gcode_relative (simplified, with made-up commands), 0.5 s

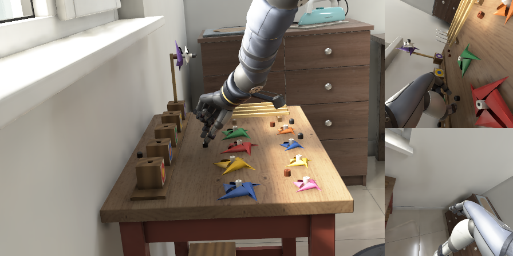R 545 -226 389, 0 0 -100, 100 0 0, 96, tips 15 -12 123, 21 106 124, 4 106 125, -13 107 122, -28 104 102. L 471 378 30, 40 34 -85, -76 64 -10, 11, tips 16 -28 124, 15 -65 126, 6 -44 74, -10 -41 65, -22 -39 59. Base. Camera -263 1243 393, 64 -71 -29, -76 -65 -8

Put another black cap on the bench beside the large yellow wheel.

T2 G91 G1 X-0.2 Y-0.2 Z31.9 A0.0 B0.0 C0.0 S9.9
T2 M100 (thumb) -0.9 -0.3 -0.2
